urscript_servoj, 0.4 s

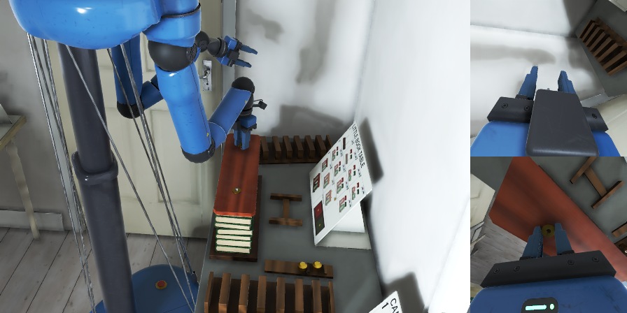R joints -39 11 95 0 -106 -161, 408 49 236, 0 0 -100, 35 -94 1, 27. L joints 4 -9 140 4 -66 -95, 526 234 475, 91 0 -42, -42 2 -91, 43. Torso joints 831. Base. Camera -271 -1291 1209, 36 74 -57, 90 -43 2
servoj([-0.6830, 0.1950, 1.6609, -0.0052, -1.8575, -2.8169]) # right
rq_move(183) # right
servoj([0.0771, -0.1578, 2.4386, 0.0771, -1.1479, -1.6563]) # left
rq_move(138) # left
set_torso([0.831])
set_base([0.000, 0.000, 0.0000])

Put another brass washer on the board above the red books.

servoj([-0.6830, 0.1931, 1.6509, -0.0054, -1.8453, -2.8172]) # right
rq_move(199) # right
set_base([0.000, 0.000, 0.0001])
